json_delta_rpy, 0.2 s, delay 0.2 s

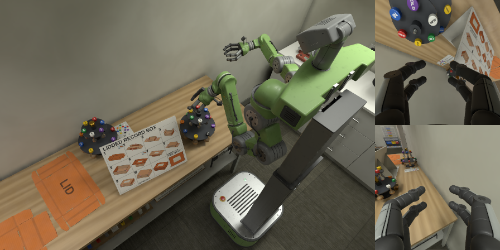R 691 -280 270, 45 84 -31, 89 -46 3, 46, tips 18 -31 146, 18 31 147, -18 31 147, -18 -31 147. L 439 233 326, 47 31 -83, -55 84 0, 46, tips 19 31 147, 18 -31 146, -18 -31 147, -18 31 146. Base. Camera -215 869 1324, 45 -42 -79, -64 -77 4

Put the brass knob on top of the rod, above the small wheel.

{"right": {"position": {"x": -0.6, "y": 1.3, "z": 0.7}, "grip": 0.37}, "left": {"position": {"x": -0.5, "y": 1.3, "z": -0.1}}, "base": {"forward": -10.4, "left": 11.5, "turn_left": 5.9}}
